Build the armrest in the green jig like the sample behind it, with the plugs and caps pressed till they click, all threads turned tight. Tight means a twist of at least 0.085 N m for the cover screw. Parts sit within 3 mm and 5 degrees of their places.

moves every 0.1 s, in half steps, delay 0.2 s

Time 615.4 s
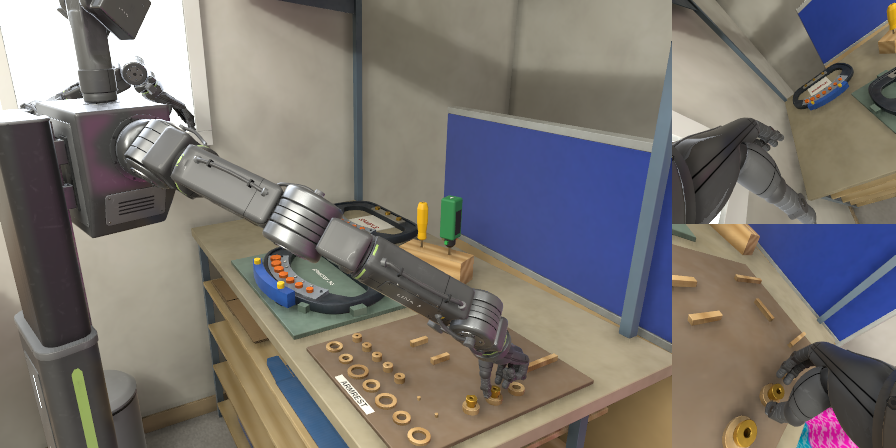C519 R567645441499600500575500567031t513518604i520561605m505561605r491534555l482533550e488566432 L383562639501600500425501433081t513510603i518411604m503410605r489410602l476412586e299549604

hold
hold
Rt500503500i500498500m500497500
Rt500506500i500496500m500495500
Rm500495500
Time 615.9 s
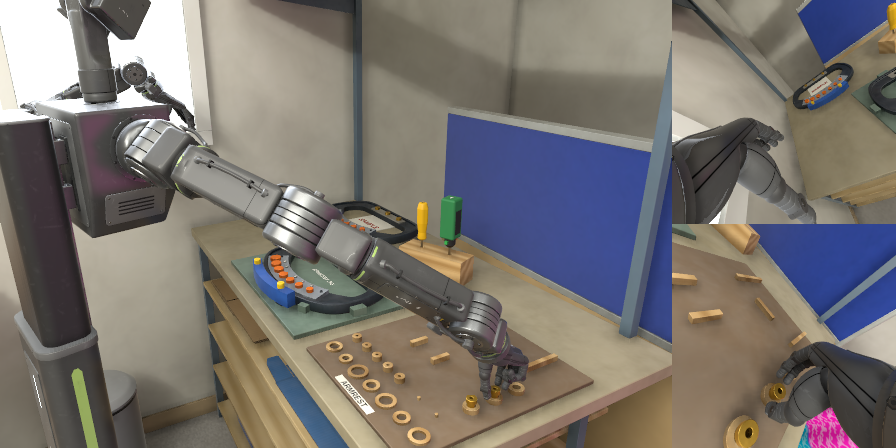C519 R567645441500600500575500567030t513518604i520561605m505561605r491534555l482533550e488566432 L383562639501600500425501433081t513510603i518411604m503410605r489410602l476412586e299549604

Rt500505500i500496500m500495500
Rt500504500i500496500m500495500
Rt500504500i500496500m500495500
Rt500504500i500496500m500495500
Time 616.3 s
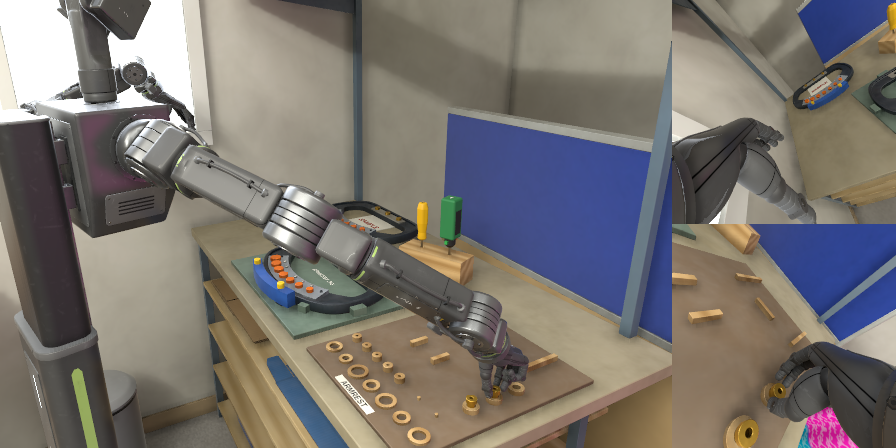C519 R567645441500600500575500567018t513524605i520556605m505554605r491534555l482533550e488566432 L383562639501600500425501433081t513510603i518411604m503410605r489410602l476412586e299549604

Rt500502500i500496500m500497500
Rt499499500i500496501m500500499
Ri500496500
Rt500505499i500500499m500497499
